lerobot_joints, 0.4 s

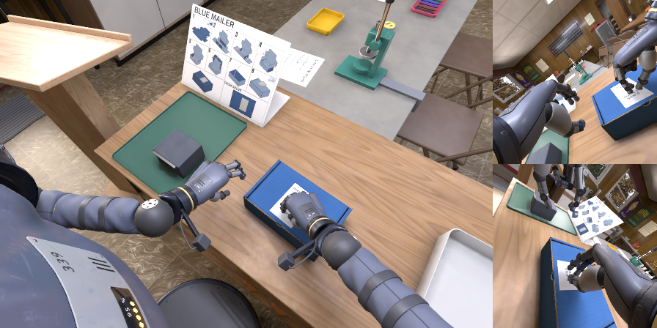R joints 64 35 -108 98 39 -11 26, 459 0 110, 10 25 -96, 36 89 27, 3, tips 15 40 124, 25 61 128, 4 55 127, -10 42 61, -21 40 55. L joints -16 31 -43 132 -50 -63 67, 390 140 182, 51 4 -86, -85 -6 -52, 41, tips 15 -19 124, 24 -75 126, 7 -75 125, -10 -40 66, -21 -39 60. Torso joints 850. Base. Camera 213 -135 794, 34 41 -85, 73 -68 -4
{"right_j1.pos": 64.3, "right_j2.pos": 35.3, "right_j3.pos": -108.2, "right_j4.pos": 97.8, "right_j5.pos": 38.7, "right_j6.pos": -10.5, "right_j7.pos": 25.6, "right_grip.pos": 3, "right_thumb_x.pos": 15.2, "right_thumb_y.pos": 39.9, "right_thumb_z.pos": 123.7, "right_index_x.pos": 25.3, "right_index_y.pos": 60.9, "right_index_z.pos": 127.6, "right_middle_x.pos": 4.2, "right_middle_y.pos": 55.1, "right_middle_z.pos": 127.0, "right_ring_x.pos": -9.8, "right_ring_y.pos": 41.6, "right_ring_z.pos": 60.7, "right_little_x.pos": -21.4, "right_little_y.pos": 40.4, "right_little_z.pos": 55.1, "left_j1.pos": -15.7, "left_j2.pos": 30.7, "left_j3.pos": -43.2, "left_j4.pos": 131.9, "left_j5.pos": -49.8, "left_j6.pos": -63.3, "left_j7.pos": 66.9, "left_grip.pos": 43, "left_thumb_x.pos": 14.5, "left_thumb_y.pos": -18.9, "left_thumb_z.pos": 124.2, "left_index_x.pos": 23.8, "left_index_y.pos": -75.1, "left_index_z.pos": 125.6, "left_middle_x.pos": 6.8, "left_middle_y.pos": -75.0, "left_middle_z.pos": 125.2, "left_ring_x.pos": -10.1, "left_ring_y.pos": -39.9, "left_ring_z.pos": 66.0, "left_little_x.pos": -21.3, "left_little_y.pos": -39.0, "left_little_z.pos": 59.8, "t1.pos": 849.8, "forward.pos": 0.0, "left.pos": 0.0, "turn_left.pos": 0.0}

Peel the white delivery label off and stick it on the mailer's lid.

{"right_j1.pos": 68.7, "right_j2.pos": 49.6, "right_j3.pos": -106.9, "right_j4.pos": 109.6, "right_j5.pos": 40.6, "right_j6.pos": -14.3, "right_j7.pos": 27.4, "right_grip.pos": 100, "right_thumb_x.pos": 14.4, "right_thumb_y.pos": -13.2, "right_thumb_z.pos": 122.5, "right_index_x.pos": 24.5, "right_index_y.pos": 106.6, "right_index_z.pos": 124.1, "right_middle_x.pos": 5.1, "right_middle_y.pos": 107.5, "right_middle_z.pos": 126.2, "right_ring_x.pos": -9.8, "right_ring_y.pos": 41.6, "right_ring_z.pos": 63.5, "right_little_x.pos": -21.4, "right_little_y.pos": 40.4, "right_little_z.pos": 57.9, "left_j1.pos": -7.5, "left_j2.pos": 48.6, "left_j3.pos": -32.2, "left_j4.pos": 136.2, "left_j5.pos": -17.6, "left_j6.pos": -59.7, "left_j7.pos": 60.8, "left_grip.pos": 100, "left_thumb_x.pos": 15.1, "left_thumb_y.pos": 12.5, "left_thumb_z.pos": 123.6, "left_index_x.pos": 23.8, "left_index_y.pos": -103.6, "left_index_z.pos": 124.8, "left_middle_x.pos": 5.8, "left_middle_y.pos": -106.4, "left_middle_z.pos": 125.4, "left_ring_x.pos": -10.2, "left_ring_y.pos": -40.1, "left_ring_z.pos": 65.8, "left_little_x.pos": -21.1, "left_little_y.pos": -39.0, "left_little_z.pos": 59.8, "t1.pos": 850.2, "forward.pos": 0.1, "left.pos": 0.0, "turn_left.pos": 0.0}
